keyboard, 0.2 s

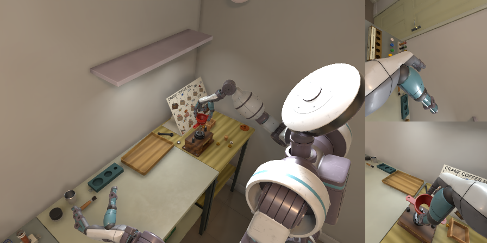R 167 958 1238, -16 93 -34, -90 0 43, 45, tips 21 13 153, 21 101 155, 9 56 78. L -266 750 476, -40 -11 91, 87 -36 34, 119, tips 21 14 152, 30 -130 154, 6 -130 154. Base. Camera 2001, 3 63 78, 100 -4 0

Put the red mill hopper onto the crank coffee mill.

R> a3 f2 s5 q2 x15
